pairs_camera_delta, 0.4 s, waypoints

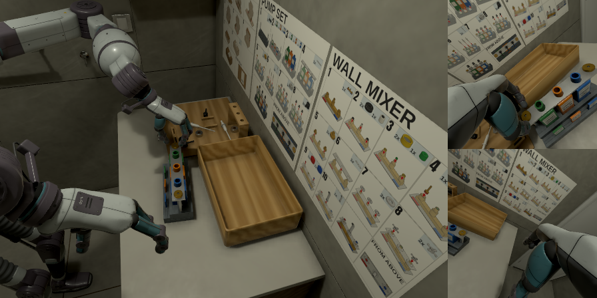R -195 178 533, -2 72 69, 99 -7 10, 119, tips 21 -14 152, 30 130 154, 6 130 154. L -179 -33 1003, -4 73 68, -100 0 -6, 31, tips 21 -32 153, 34 -84 155, 9 -84 154. Camera 1711, 2 -72 -69

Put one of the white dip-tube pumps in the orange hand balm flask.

R: position x=+0 y=+0 z=+0 thumb thumb_x=+0 thumb_y=+0 thumb_z=+0 index index_x=+0 index_y=+0 index_z=+0 middle middle_x=+0 middle_y=+0 middle_z=+0 | L: position x=+1 y=-23 z=-23 grip=+1 thumb thumb_x=+0 thumb_y=+1 thumb_z=+0 index index_x=+0 index_y=+0 index_z=+0 middle middle_x=+0 middle_y=+0 middle_z=+0
